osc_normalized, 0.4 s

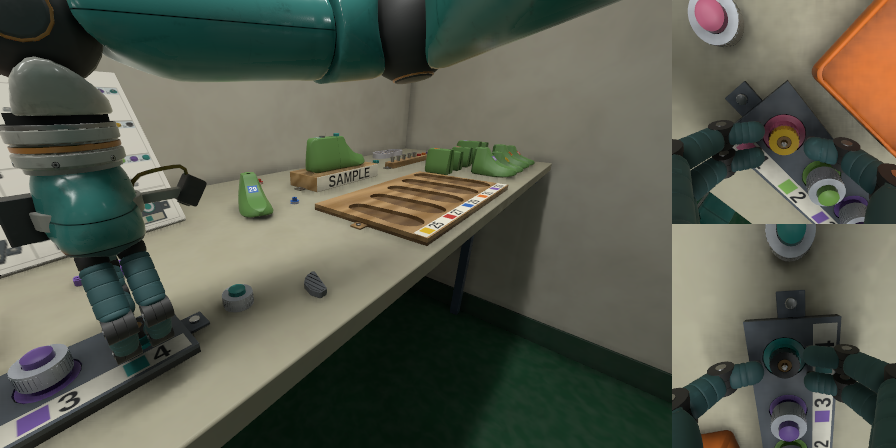R 435 -121 869, 0 -1 -100, -100 9 0, 30, tips 0 -24 129, 12 22 131, -12 23 130. L 449 58 869, 0 0 -100, 69 -72 0, 30, tips 0 24 130, 12 -23 131, -12 -23 130. Base. Head -52 22. Camera 165 -73 1054, 58 -73 -37, -78 -62 0

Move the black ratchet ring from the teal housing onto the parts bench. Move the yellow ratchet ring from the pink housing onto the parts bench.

[-0.001, 0.002, -0.013, -0.001, 0.001, 0.013, 0.56, 0.000, 0.017, 0.003, 0.000, -0.013, 0.000, 0.000, -0.013, 0.000, 0.001, -0.002, -0.009, 0.000, 0.000, 0.000, 0.56, 0.000, -0.018, 0.004, 0.000, 0.012, 0.000, 0.000, 0.012, 0.000, 0.000, 0.000, 0.000, 0.000, 0.000]
